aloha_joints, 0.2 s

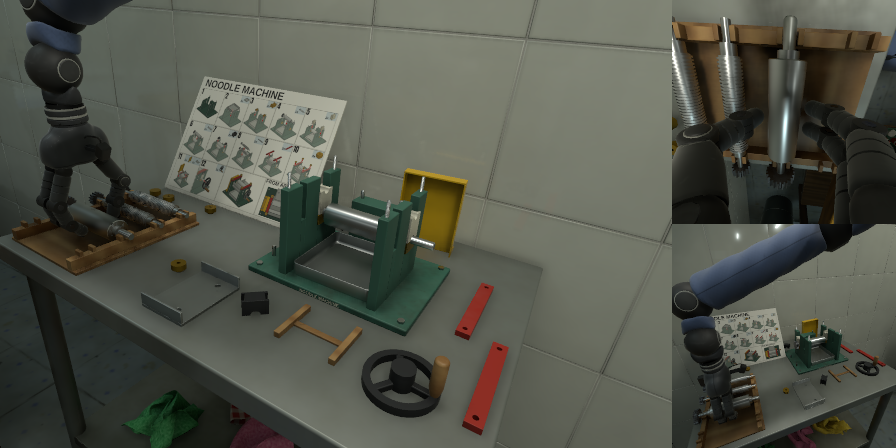R joints 75 19 -106 85 -69 -17 4, 764 -35 842, 7 -4 -100, -87 49 -8, 51, tips 0 -38 176, 15 36 178, -15 36 178. Torso joints 912. Camera 60 -483 1193, 91 -1 -42, 3 -100 8
[1.304, 0.336, -1.842, 1.475, -1.199, -0.300, 0.074, 0.33, 0.000, -0.038, 0.176, 0.015, 0.036, 0.178, -0.015, 0.036, 0.178, 0.912]

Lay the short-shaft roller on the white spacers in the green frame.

[1.296, 0.337, -1.846, 1.471, -1.182, -0.312, 0.060, 0.34, 0.000, -0.038, 0.176, 0.015, 0.036, 0.178, -0.015, 0.036, 0.178, 0.912]
